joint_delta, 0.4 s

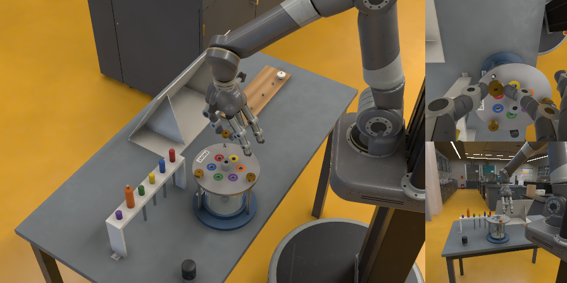R joints 4 8 11 119 -18 64 -166, 477 51 248, -4 1 -100, -91 41 4, 22, tips 0 -24 176, 30 99 175, 0 21 178, -30 95 177. Torso joints 750. Base. Camera 291 1197 1431, 13 -67 -73, -98 -19 0

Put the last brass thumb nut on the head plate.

R500529499514510449519483t500529487i500502498m500458478r500504497 B500500500
